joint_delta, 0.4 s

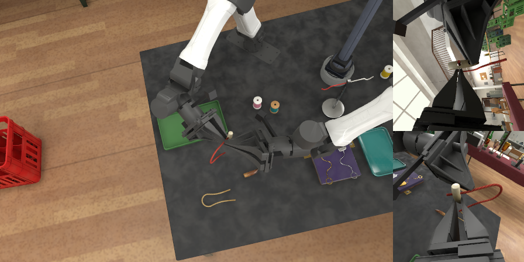R joints 2 18 100 23 24 101, 471 -110 213, 22 92 -32, 88 -4 47, 11. L joints 37 22 114 -58 84 58, 481 -90 241, 71 -67 21, 50 28 -82, 3. Camera 719 114 1128, -22 -31 -93, -62 78 -11

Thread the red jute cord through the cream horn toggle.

R500500500500500500497 L504496511493504499499
